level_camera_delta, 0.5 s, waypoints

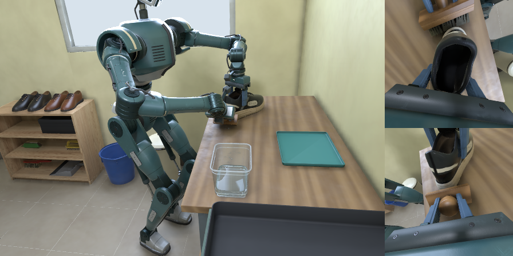R 105 471 1112, 24 59 77, 94 4 -33, 37. L 178 442 1230, 1 100 1, -63 0 77, 70. Base. Camera 517, -3 42 91, 100 7 0

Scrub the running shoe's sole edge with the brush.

R452499519500501499463 L495500496500513501491 B500500500
